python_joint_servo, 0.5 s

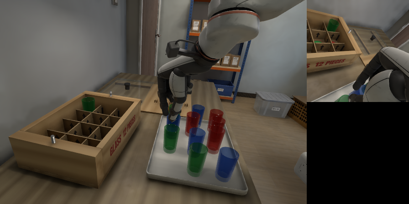R joints 10 4 122 -61 47 77, 553 -187 125, 1 0 -100, 43 -90 1, 1, tips 21 50 176, 23 83 178, 9 62 105, -14 57 94, -30 56 85. Torso joints 475. Base. Camera 626 284 376, -5 -91 -42, -100 3 6
arm.servo_j([0.178, 0.074, 2.128, -1.069, 0.826, 1.344])
arm.gripper.move(0.001)
arm.move_thumb(0.021, 0.050, 0.176)
arm.move_index(0.023, 0.083, 0.178)
arm.move_middle(0.009, 0.062, 0.105)
arm.move_ring(-0.014, 0.057, 0.094)
arm.move_little(-0.030, 0.056, 0.085)
torso.move(0.475)
base.move(0.000, 0.000, 0.000)

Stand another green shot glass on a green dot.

arm.servo_j([0.179, 0.083, 2.126, -1.061, 0.826, 1.338])
arm.move_thumb(0.021, 0.050, 0.177)
arm.move_middle(0.008, 0.062, 0.105)
arm.move_little(-0.029, 0.056, 0.085)
